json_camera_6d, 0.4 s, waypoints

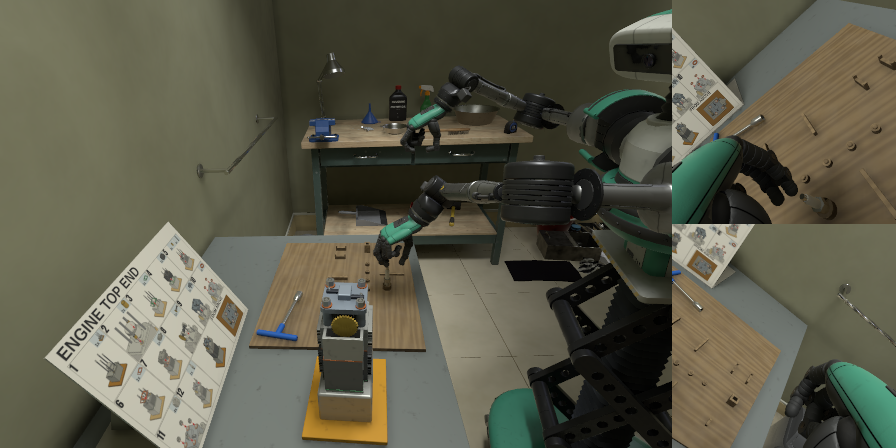R 240 -199 1108, 4 90 44, -100 1 6, 16, tips 17 25 106, 17 68 108, 6 43 74, -10 40 66, -21 39 59. L 151 95 1013, 5 90 43, 100 -1 -8, 24, tips 15 -28 124, 24 -66 125, 6 -67 125, -10 -40 66, -22 -39 59. Base. Camera 646, -4 -90 -44
{"right": {"position": [0.240, -0.199, 1.108], "rotation": [-0.046, 0.439, -0.897, -0.998, 0.015, 0.058], "gripper": 0.016, "thumb": [0.017, 0.025, 0.106], "index": [0.017, 0.068, 0.108], "middle": [0.006, 0.043, 0.074], "ring": [-0.010, 0.040, 0.066], "little": [-0.021, 0.039, 0.059]}, "left": {"position": [0.151, 0.095, 1.013], "rotation": [0.068, -0.436, 0.897, 0.997, -0.012, -0.082], "gripper": 0.024, "thumb": [0.015, -0.028, 0.124], "index": [0.024, -0.066, 0.125], "middle": [0.006, -0.067, 0.125], "ring": [-0.010, -0.040, 0.066], "little": [-0.022, -0.039, 0.059]}, "base": [0.000, 0.000, 0.000]}

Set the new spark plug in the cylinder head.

{"right": {"position": [0.240, -0.200, 1.108], "rotation": [-0.046, 0.439, -0.897, -0.998, 0.015, 0.058], "gripper": 0.016, "thumb": [0.017, 0.024, 0.107], "index": [0.017, 0.068, 0.108], "middle": [0.006, 0.044, 0.074], "ring": [-0.010, 0.041, 0.065], "little": [-0.021, 0.039, 0.059]}, "left": {"position": [0.136, 0.114, 1.034], "rotation": [0.069, -0.436, 0.898, 0.997, -0.011, -0.082], "gripper": 0.024, "thumb": [0.015, -0.028, 0.124], "index": [0.024, -0.066, 0.125], "middle": [0.006, -0.067, 0.125], "ring": [-0.010, -0.040, 0.066], "little": [-0.021, -0.039, 0.059]}, "base": [0.000, 0.000, 0.000]}
